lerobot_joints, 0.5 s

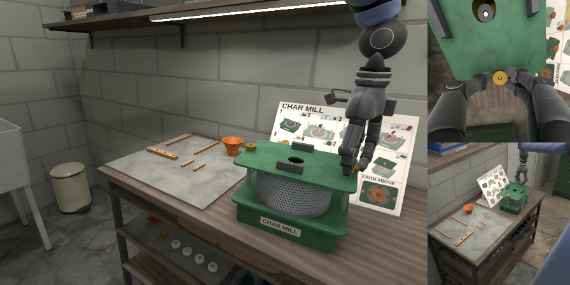R joints 107 44 -122 60 -78 20 103, 920 -589 200, 1 0 -100, 100 5 1, 24, tips 0 -23 177, 15 22 178, -15 23 178. Torso joints 739. Base. Camera 351 -758 433, 61 71 -35, 76 -65 1
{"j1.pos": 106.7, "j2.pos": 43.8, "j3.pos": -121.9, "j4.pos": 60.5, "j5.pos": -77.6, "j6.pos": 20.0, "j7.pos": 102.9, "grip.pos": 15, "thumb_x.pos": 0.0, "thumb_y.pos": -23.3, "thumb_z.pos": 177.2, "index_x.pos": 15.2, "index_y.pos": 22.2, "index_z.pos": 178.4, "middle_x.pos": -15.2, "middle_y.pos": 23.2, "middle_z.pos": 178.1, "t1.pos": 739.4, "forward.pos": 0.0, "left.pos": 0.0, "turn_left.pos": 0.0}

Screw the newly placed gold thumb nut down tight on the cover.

{"j1.pos": 106.5, "j2.pos": 44.0, "j3.pos": -121.5, "j4.pos": 60.8, "j5.pos": -77.6, "j6.pos": 19.4, "j7.pos": 120.3, "grip.pos": 3, "thumb_x.pos": 0.0, "thumb_y.pos": 5.9, "thumb_z.pos": 163.4, "index_x.pos": 15.2, "index_y.pos": 0.5, "index_z.pos": 169.7, "middle_x.pos": -15.2, "middle_y.pos": 1.7, "middle_z.pos": 169.7, "t1.pos": 739.6, "forward.pos": 0.0, "left.pos": 0.1, "turn_left.pos": 0.0}
